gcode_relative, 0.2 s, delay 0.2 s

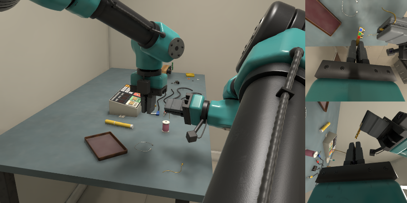R 755 -96 166, 11 99 0, -57 6 82, 4. L 705 -41 171, 0 0 -100, -10 -99 0, 6. Camera 59 -226 437, 91 24 -34, 27 -96 4

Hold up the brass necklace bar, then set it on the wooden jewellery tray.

T1 G91 G1 X0.0 Y0.0 Z0.0 A0.0 B0.0 C0.0 S0.5
T2 G91 G1 X0.3 Y-0.9 Z0.2 A-0.2 B0.0 C0.0 S0.4
